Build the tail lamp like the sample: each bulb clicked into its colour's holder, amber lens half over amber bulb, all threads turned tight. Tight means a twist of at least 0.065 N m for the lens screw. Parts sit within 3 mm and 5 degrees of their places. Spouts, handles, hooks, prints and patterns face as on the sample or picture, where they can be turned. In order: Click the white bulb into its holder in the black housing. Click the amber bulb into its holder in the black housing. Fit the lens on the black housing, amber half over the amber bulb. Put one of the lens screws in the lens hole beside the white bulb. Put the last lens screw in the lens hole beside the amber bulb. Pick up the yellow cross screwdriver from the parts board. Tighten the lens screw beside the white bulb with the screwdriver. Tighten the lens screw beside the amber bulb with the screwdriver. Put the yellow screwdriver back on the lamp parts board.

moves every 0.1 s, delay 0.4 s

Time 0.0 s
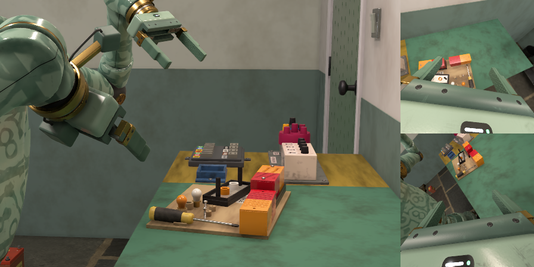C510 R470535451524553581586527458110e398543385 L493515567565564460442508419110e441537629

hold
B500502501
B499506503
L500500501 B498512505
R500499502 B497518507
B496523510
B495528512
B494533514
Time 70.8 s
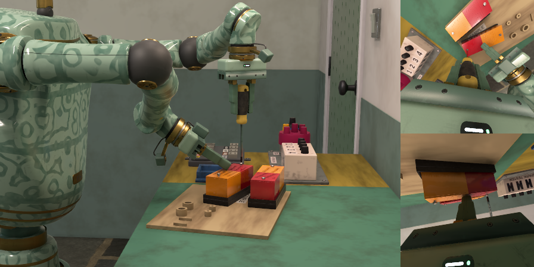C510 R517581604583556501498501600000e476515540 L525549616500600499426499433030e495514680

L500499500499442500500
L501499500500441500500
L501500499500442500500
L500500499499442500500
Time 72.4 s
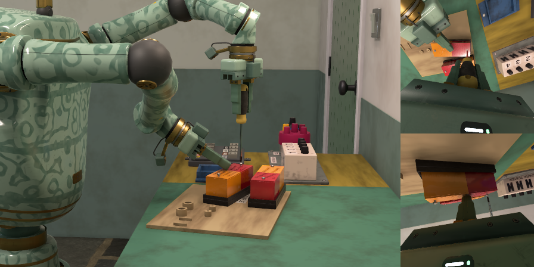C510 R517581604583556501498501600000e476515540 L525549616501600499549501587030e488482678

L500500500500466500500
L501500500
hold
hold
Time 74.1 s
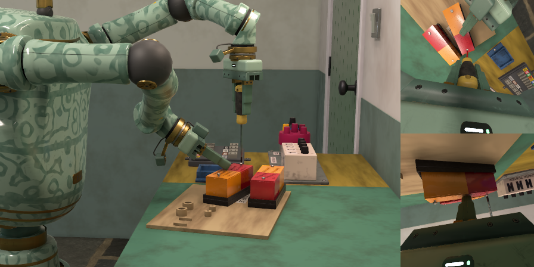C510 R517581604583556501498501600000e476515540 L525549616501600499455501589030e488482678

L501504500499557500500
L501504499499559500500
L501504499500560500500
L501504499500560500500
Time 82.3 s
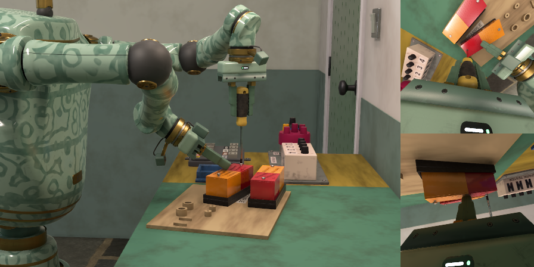C510 R517581604583556501498501600000e476515540 L525550616500600499404500474030e495518679

L500500500499442500500
L501500500500441500500
L501500500500442500500
L500500499500442500500
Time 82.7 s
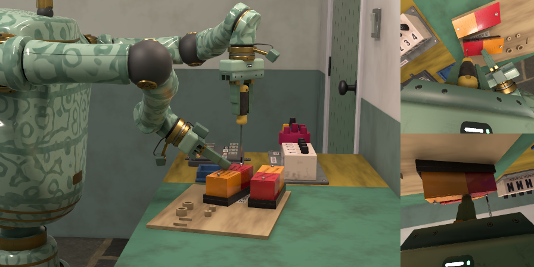C510 R517581604583556501498501600000e476515540 L525549616500600499452499412030e495510681

L500500500499442500500
L501499500499441500500
L501499500500441500500
L501500499500442501500
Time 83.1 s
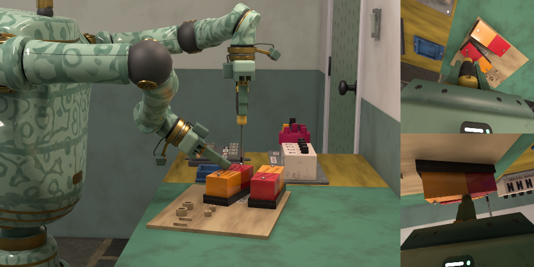C510 R517581604583556501498501600000e476515540 L525549616501600499528499404030e494501682

L501500499499441501500
R499509499 L501500500500441500500
L501500501500442500500
L501499500500442500500
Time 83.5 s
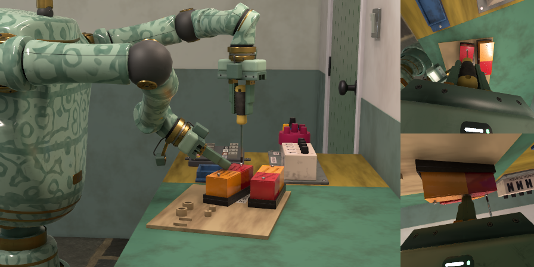C510 R517581604583556501498501600000e476515540 L525549615501600499592499461030e492493681

L501499500500442500500
L501500500499442500500e495487496
L501500500499441500500e498495499
L500500501500441501500e500500500
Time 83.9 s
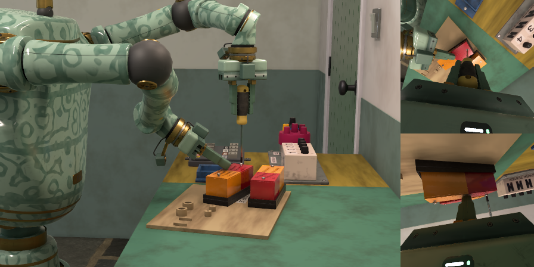C510 R517581604583556501498501600000e476515540 L525549615501600499588500548030e489485679

L500500501500441501500e500500500
L501501500500446500500e500500500
L501504500500466500500e502504500
L501507500e503507502
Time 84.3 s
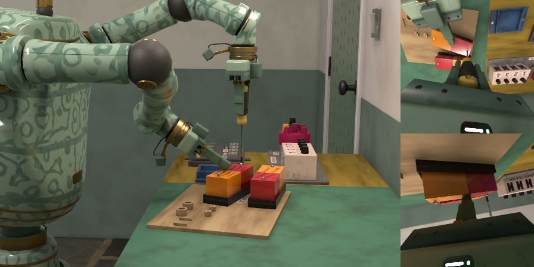C510 R517581604583556501498501600000e476515540 L525549615501600499518501598030e488482678

L501505500e502505502
Le501503501
hold
hold
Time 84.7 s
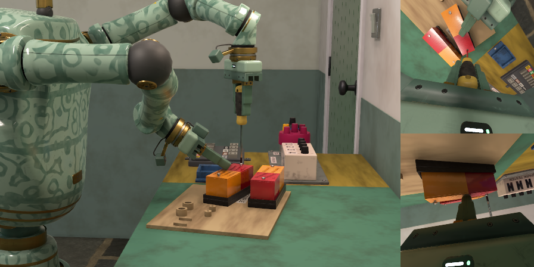C510 R517581604583556501498501600000e476515540 L526550616500600499456501590030e489483678

L501504499500523500500
L500504499500546500500
L501504500499554500500
L501504500499555501500
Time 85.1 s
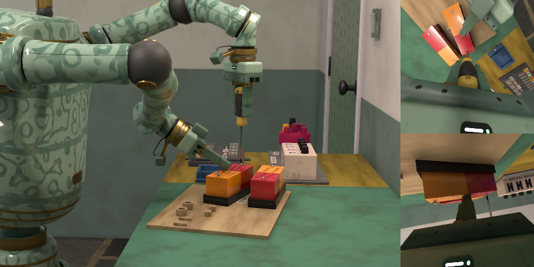C510 R517581604583556501498501600000e476515540 L526550616501600499455501590030e489484678

L501504499500555501500
L500504499500556500500
L500504499500555500500
L501504500499555501500
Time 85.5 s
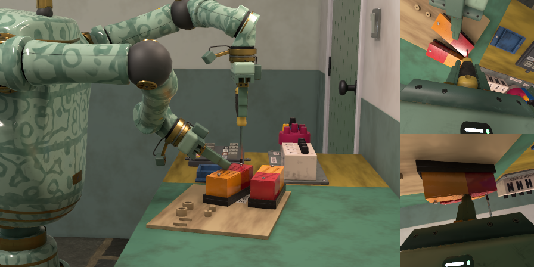C510 R517581604583556501498501600000e476515540 L525550616501600499527501596030e491491680

L501504500499555501500
L500504499500555500500
L500504499500555500500
L501504500500555501500
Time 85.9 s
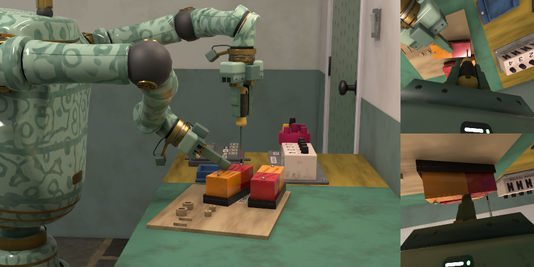C510 R517581604583556501498501600000e476515540 L525550615501600499584499554030e493498681

L501504500500554501500
L500504500500555500500
L500504500500555500500
L501503500500555500500
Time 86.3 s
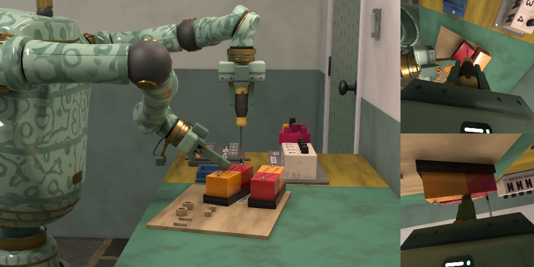C510 R517581604583556501498501600000e476515540 L525550615501600499597499476030e494506681

L501503500500556501500
L501503500500555501500
L501503500500555500500
L501503500500555500500e499514499
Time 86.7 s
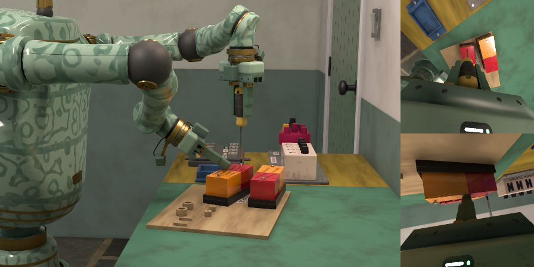C510 R517581604583556501498501600000e476515540 L525550616501600499549499413030e495513680

L501503500500555500500e499507500
L502503500500555501500e499503502
L502503500500555501500e500503501
L502503500500551500500e500502501
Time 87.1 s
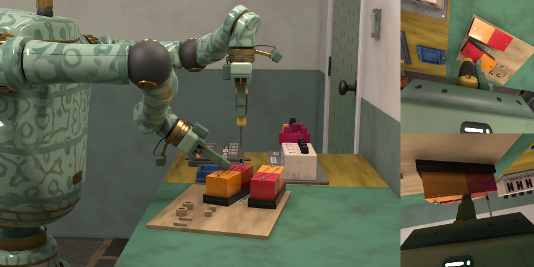C510 R517581604583556501498501600000e476515540 L525550616501600499460500408030e495519679

L501503500500532500500
L501503500500512500500
hold
hold
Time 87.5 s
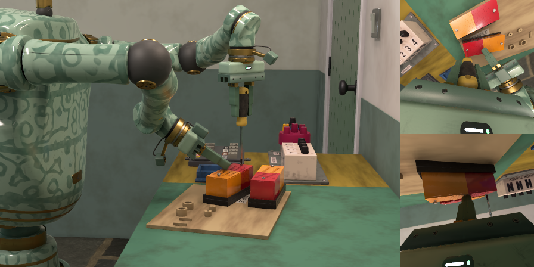C510 R517581604583556501498501600000e476515540 L525550616500600499406500465030e495519679

L501499500
L501496500499497500500
L501496500499476500500
L500498500500453500500
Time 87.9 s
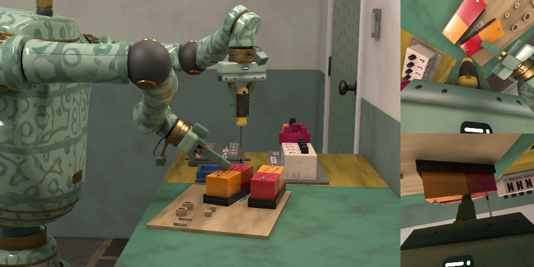C510 R517581604583556501498501600000e476515540 L525550616501600499403500475030e495519679

L500499500500443500500
L500500500499441500500
L501500500499442500500
L501500500499442500500
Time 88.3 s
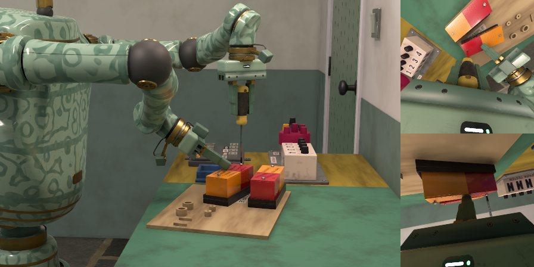C510 R517581604583556501498501600000e476515540 L525549616500600499419500442030e495514680

L500500499499441500500
L500500499500442500500
L501500500500443501500
L501500500499442501500
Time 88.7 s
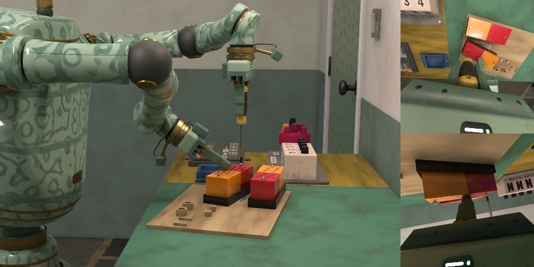C510 R517581604583556501498501600000e476515540 L525549616501600498495499400030e494506682

L501500500500442500500
L501500499500442500500
L501500499500441500500
L501500500500442500500
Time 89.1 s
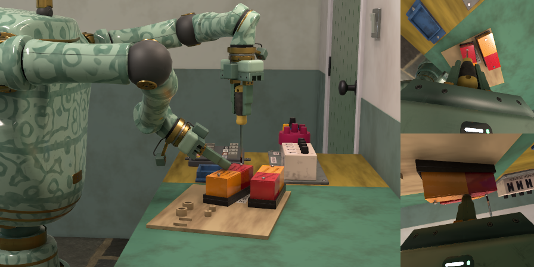C510 R517581604583556501498501600000e476515540 L525549616500600498575499434030e493497682

L501499501499442500500
L501499500499442501500e493480494
L501500500500441501500
L501500500500442500500e496489495
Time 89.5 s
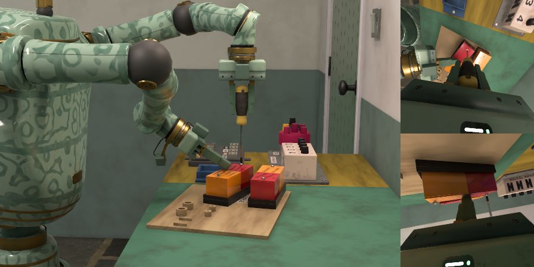C510 R517581604583556501498501600000e476515540 L525549615501600499599499517030e491489680

L501500500500442500500e499497498
L501500501500441500500e500500500
L501500501500442500500e500501502
L501500500499445500500e500499500
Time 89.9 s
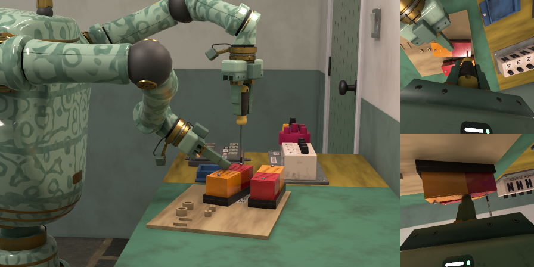C510 R517581604583556501498501600000e476515540 L525549615501600499549501587030e488482678

L500504500500466500500e501502500
L500507500500489500500e503507502
L501506500e503507502
Le502505502
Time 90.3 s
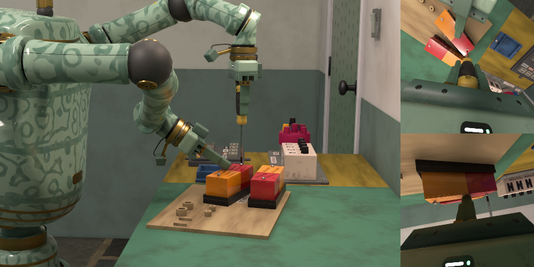C510 R517581604583556501498501600000e476515540 L526549615501600499465502594030e488482678

hold
hold
L501504500500520500500
L501504499500540500500
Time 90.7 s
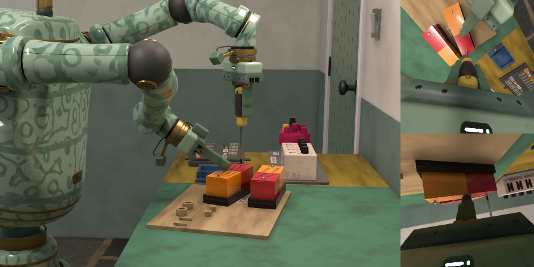C510 R517581604583556501498501600000e476515540 L525550616501600499455501589030e489484678

L501504499500546501500
L501504499500547501500
L501504500499548500500
L500504500499548500500
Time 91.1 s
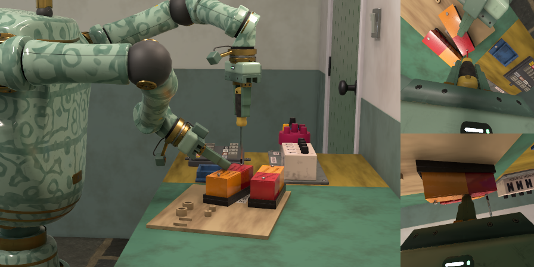C510 R517581604583556501498501600000e476515540 L525550615501600499482501598030e490487679

L501504499500547500500
L501504499500547501500
L501504499500547501500
L500504500499545500500
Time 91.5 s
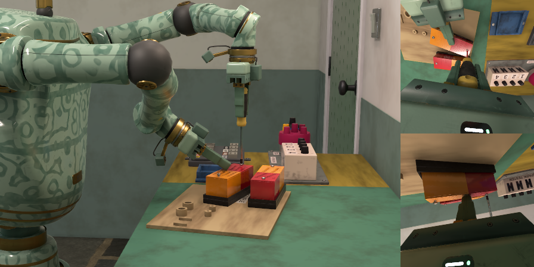C510 R517581604583556501498501600000e476515540 L525550616501600499558500582030e492493681

L500504500499528500500
hold
hold
L501504499500524501500
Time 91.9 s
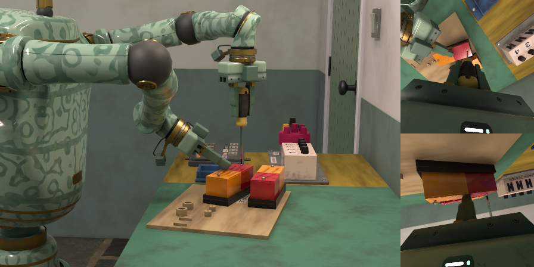C510 R517581604583556501498501600000e476515540 L525550615501600499594499535030e493500682

L501504499500547501500
L500504500500556500500
L500504500500556500500
L501504500500555501500
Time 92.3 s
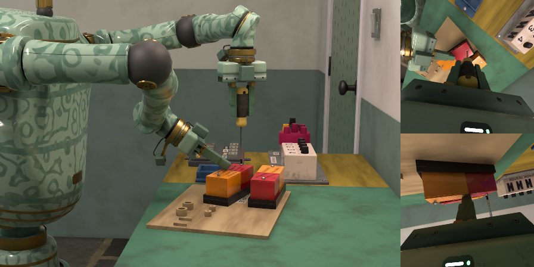C510 R517581604583556501498501600000e476515540 L525550615501600499600499504030e494502682

L501504500500555501500
L501503500500556500500
L500503500500553500500
L501503500500533500500
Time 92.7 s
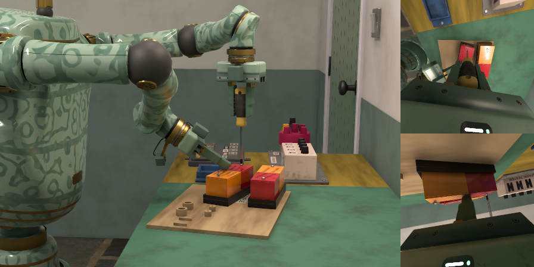C510 R517581604583556501498501600000e476515540 L525550616501600499570499429030e495509681

hold
hold
hold
L501503500500524500500
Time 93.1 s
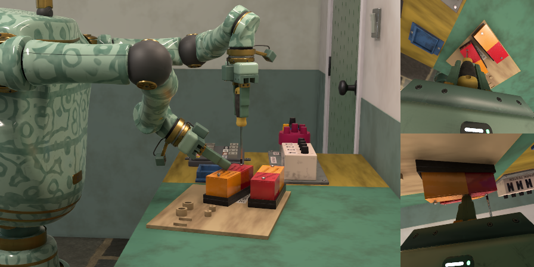C510 R517581604583556501498501600000e476515540 L525551616501600499519499402030e495515680

L501503500500547501500
L501503500500556501500e500514497
L501503500500556500500e500509498
L501503500500556500500e500504500
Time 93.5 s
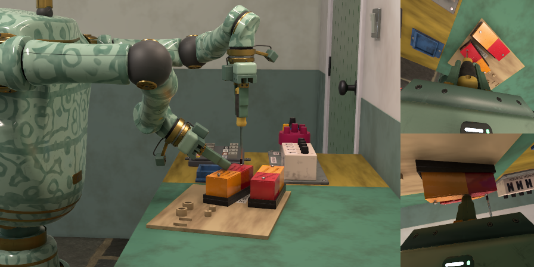C510 R517581604583556501498501600000e476515540 L525551616501600499494499400030e495516680

L502503500500556500500e500501501
L502503500500556501500e500501501
L502503500500552500500
L501503500500533500500
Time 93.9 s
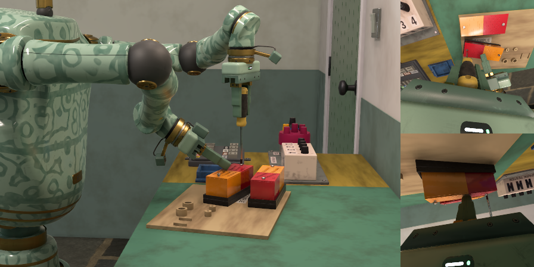C510 R517581604583556501498501600000e476515540 L525551616501600499422500437030e495519679

hold
hold
L501503500500501500500
hold
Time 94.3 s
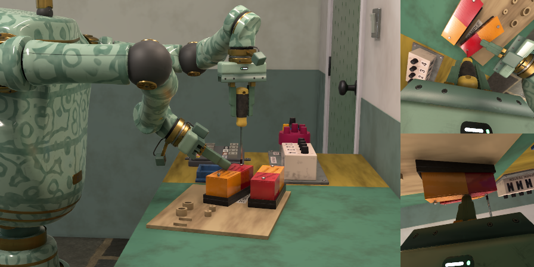C510 R517581604583556501498501600000e476515540 L525551616500600499400500490030e495520679

L501499500
L501497500500497500500
L501496500500476500500
L500498500499453500500
L500500500499443500500
L500500500499442500500
